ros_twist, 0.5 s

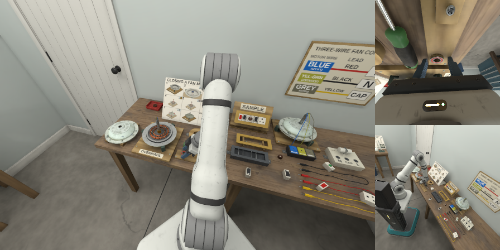R 431 -178 8, 38 40 -83, -73 68 -1, 51. Base. Head -35 43. Camera -8 103 706, 60 -42 -68, -57 -82 0

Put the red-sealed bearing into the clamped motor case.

twist: {linear: {x: 0.001, y: 0.001, z: -0.002}, angular: {x: 0.01, y: 0.01, z: 0.01}}
gripper: {position: 0.011}
cmd_vel: {linear: {x: 0.000, y: 0.000}, angular: {z: 0.000}}
head: {pan: 0.00, tilt: 0.00}
